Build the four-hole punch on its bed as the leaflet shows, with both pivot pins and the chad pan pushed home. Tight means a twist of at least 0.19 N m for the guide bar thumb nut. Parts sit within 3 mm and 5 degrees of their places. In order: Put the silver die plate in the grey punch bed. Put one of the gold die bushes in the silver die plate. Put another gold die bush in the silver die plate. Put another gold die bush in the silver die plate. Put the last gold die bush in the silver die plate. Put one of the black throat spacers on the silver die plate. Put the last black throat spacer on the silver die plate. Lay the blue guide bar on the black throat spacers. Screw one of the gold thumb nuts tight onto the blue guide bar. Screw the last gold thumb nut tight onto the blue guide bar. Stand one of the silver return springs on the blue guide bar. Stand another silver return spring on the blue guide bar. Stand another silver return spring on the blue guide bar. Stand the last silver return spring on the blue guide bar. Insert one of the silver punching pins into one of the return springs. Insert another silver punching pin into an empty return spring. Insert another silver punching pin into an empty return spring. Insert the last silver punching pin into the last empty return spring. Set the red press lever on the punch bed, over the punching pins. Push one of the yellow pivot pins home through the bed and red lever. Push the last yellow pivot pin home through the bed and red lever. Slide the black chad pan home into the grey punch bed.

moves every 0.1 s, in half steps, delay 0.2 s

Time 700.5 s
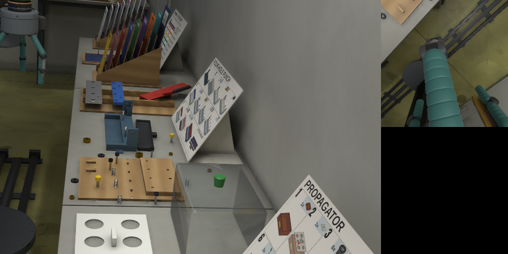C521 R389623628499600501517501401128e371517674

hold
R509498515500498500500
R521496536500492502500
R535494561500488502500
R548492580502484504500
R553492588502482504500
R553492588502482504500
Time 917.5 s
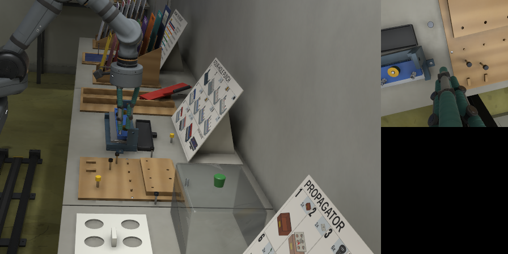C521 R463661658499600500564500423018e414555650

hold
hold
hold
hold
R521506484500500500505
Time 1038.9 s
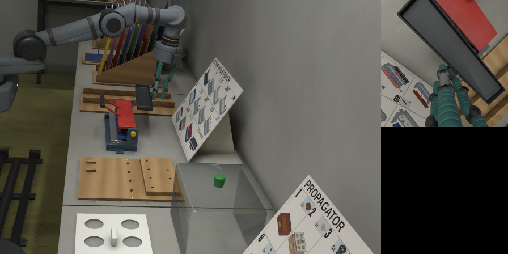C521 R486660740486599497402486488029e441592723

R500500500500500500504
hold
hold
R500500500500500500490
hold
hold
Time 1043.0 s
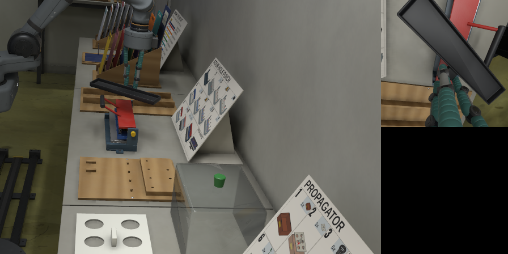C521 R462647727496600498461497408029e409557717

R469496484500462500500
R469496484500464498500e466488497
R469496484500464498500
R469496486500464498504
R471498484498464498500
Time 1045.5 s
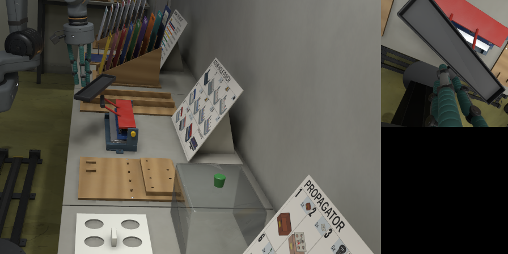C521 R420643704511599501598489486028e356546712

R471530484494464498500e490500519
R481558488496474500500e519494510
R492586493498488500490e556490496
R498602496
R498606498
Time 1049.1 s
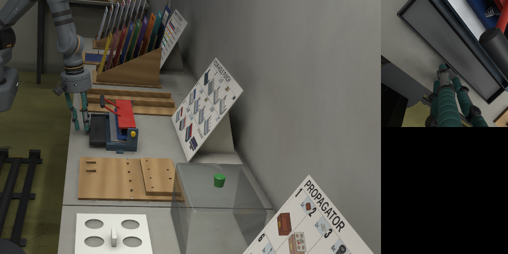C521 R424683703517598503597482514028e384558708

R510500503
R510498503500496502500
R510498501500498502490
R512500501500498502500
R514500503
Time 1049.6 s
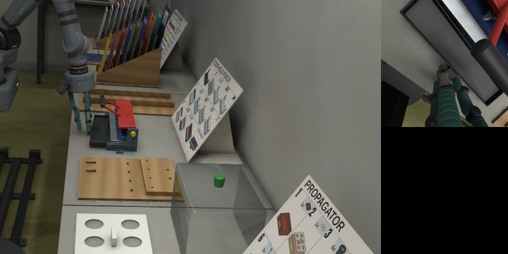C521 R426683703514599502598486514029e388558709

R514498503500496498500
R512498501500496496504
R500500500500500500500
R498500500500500502490
R498500500
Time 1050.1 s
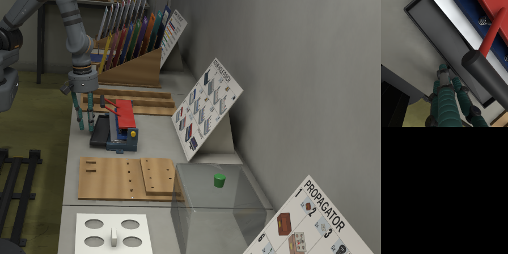C521 R428683703513599502598486514029e390558709

hold
hold
hold
hold
hold
R496500500
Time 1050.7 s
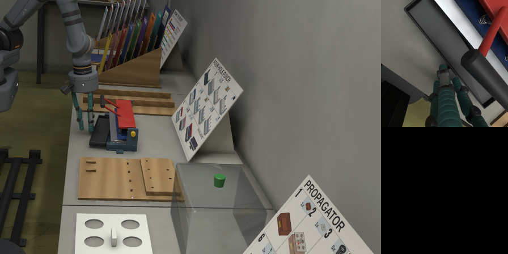C521 R428683703512599502598487514029e390558709

R494500500500498502500
R498498500500498502504
hold
R506500500498498500490
R508500501
R508500501500500498500
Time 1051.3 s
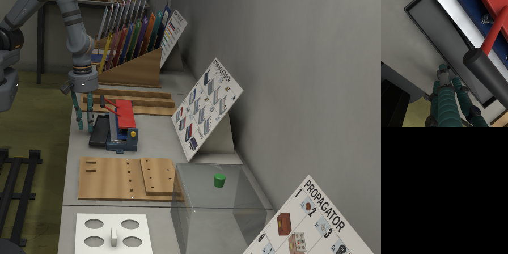C521 R428683703511599502598489515029e391558709

R508500501500498496500
R508500501500498494504
R508500501500496494500
R508498499500496494490
R510498499500496494500
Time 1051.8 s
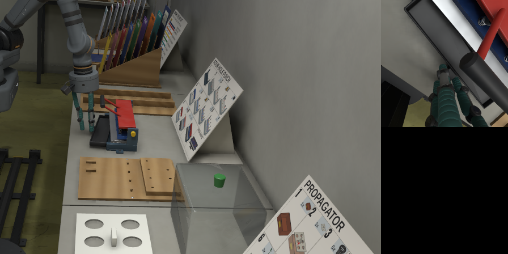C521 R429684704513599502598487513029e390558709

R510498499
R510498501498494494500
R512498501499494492500
R500500500500500502500
hold
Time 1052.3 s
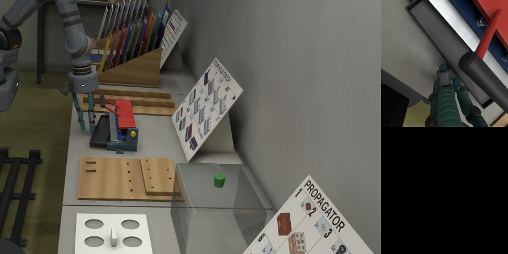C521 R429684704516599502598484513029e389559709

hold
hold
hold
hold
hold
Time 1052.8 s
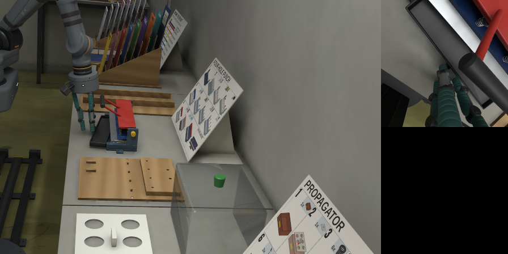C521 R429684704515599502598485513029e390558709

R502500500500500498500
R506500500502500494500
R510500501503498490500
R514498501501496488500
R518496501501496488500
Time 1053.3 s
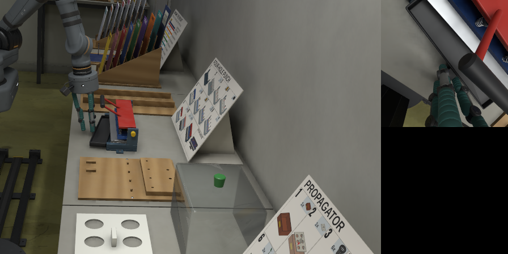C521 R429684704517599503598483511029e388559709

R520496500501494488500
R502500500500500500500
hold
hold
hold
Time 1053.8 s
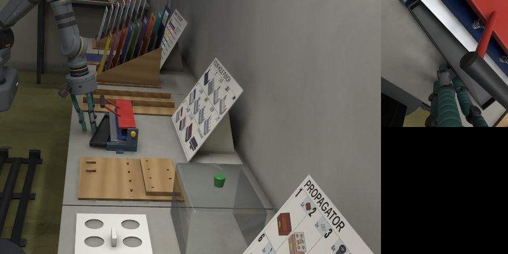C521 R430684704522598503597478510029e387560709

R500500500
hold
hold
hold
hold
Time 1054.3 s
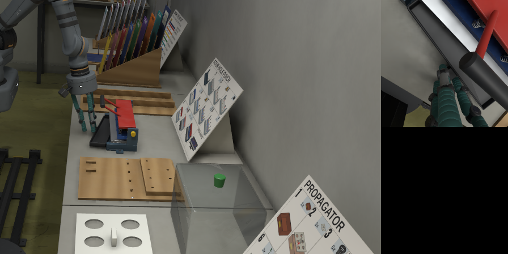C521 R430684704521598503597479510029e387560709

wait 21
R498500500
R496500500
R494500500500498500500
R494498500500496500500
R496498498
R496500498500498500500
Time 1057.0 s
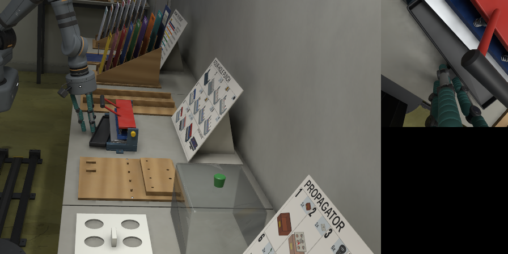C521 R429685704521598503597479511029e386560708

R496500500500496500500
R496500500
R496500500500496500500
R496500500
R496498500502498500500
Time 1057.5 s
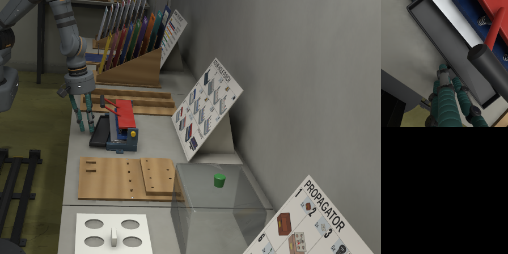C521 R428684704520598503597479514029e385560708

R496498500502496500500
R496500498500496500500
R496500498500496500500
hold
R498500500500498500500
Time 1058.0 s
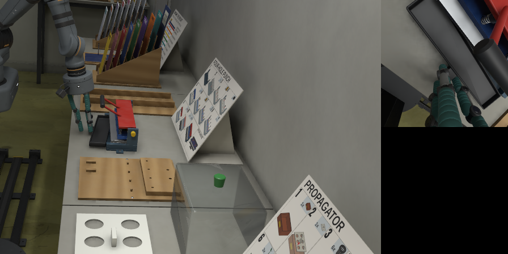C521 R427684703520598504596479517029e384560707

R496500500500496500500
hold
R496498498502496500500
R496500498500496500500
R496500500500496500500
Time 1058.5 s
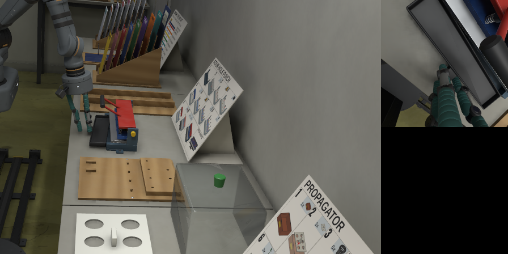C521 R426684703520598505596479520029e383560707

R496500500
R496500500500496500500
R496500498
R496498498500498500500
R498498500502496500500
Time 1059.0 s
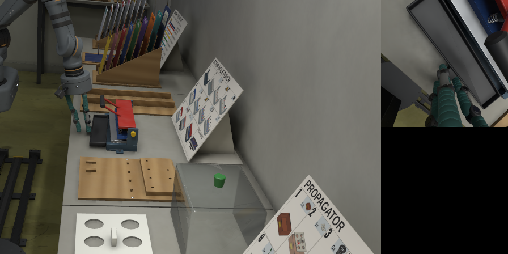C521 R425684703520598506595479524029e381560706

R498500500
hold
hold
hold
hold
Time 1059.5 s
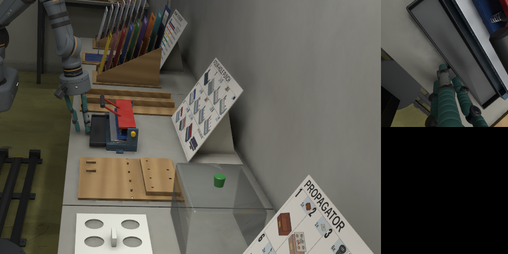C521 R424684702520598506594479525029e381561706

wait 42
R500498500500500500500
hold
R504498498498498498500
R506498498
R510498499500496500500
R512498499
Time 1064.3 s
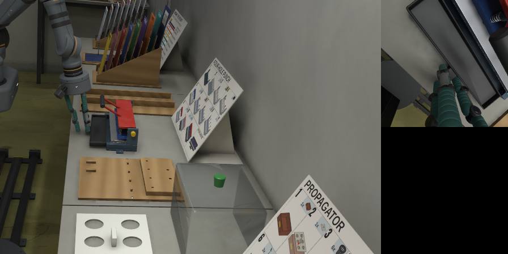C521 R425684702520598506595479525029e381560706

R500500500500500500500
R498500500500496498500
hold
R500498500
hold
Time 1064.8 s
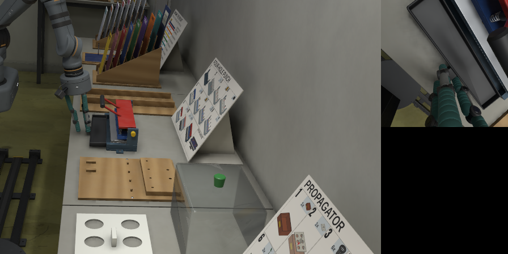C521 R425684702520598507594479526029e381561706

hold
hold
hold
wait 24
R500498500498498500500
hold
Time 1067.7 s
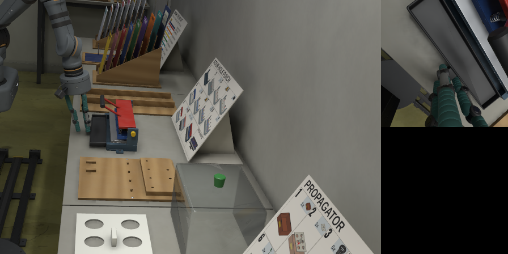C521 R425684702520598506594479526029e381560706

R498498502498498498500
hold
R500498502498498498500
hold
R506500502
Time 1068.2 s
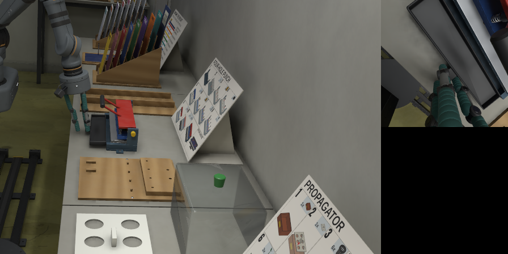C521 R424684702520598505594479527029e380560706

R508498503
R508498501
R510500501500494500500
R510500501
R500500500500500500500
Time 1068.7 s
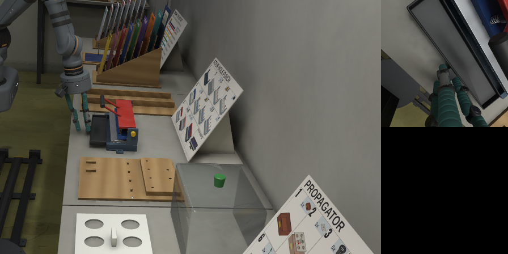C521 R425684703520598504594480526029e382560707

hold
hold
hold
hold
hold
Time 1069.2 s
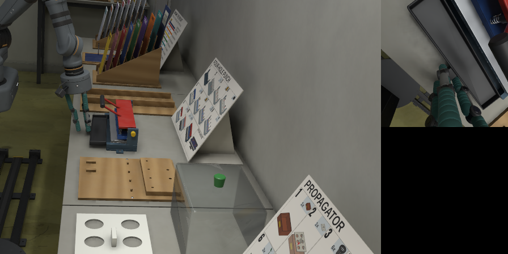C521 R425684703520598504595480526029e382560707

hold
hold
R498498500
R496498500
hold
R498498502500498500500
R498498504
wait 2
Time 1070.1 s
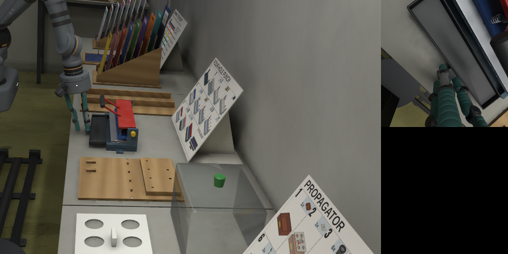C521 R424684703520598504594480527029e381559707

hold
R504498502
R506498502
R508500503
R508500503
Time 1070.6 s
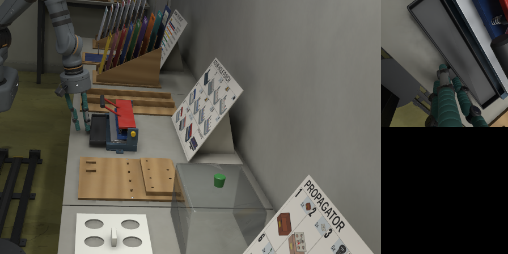C521 R425683703520598504594480526029e381559707

hold
hold
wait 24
R502500500
R500500498
R500500498500500502500
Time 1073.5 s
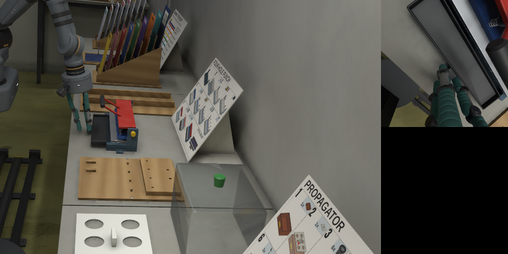C521 R426684703520598504594480526029e382560708

R502500496
hold
R502500498500498500500
R504500498
R506500500
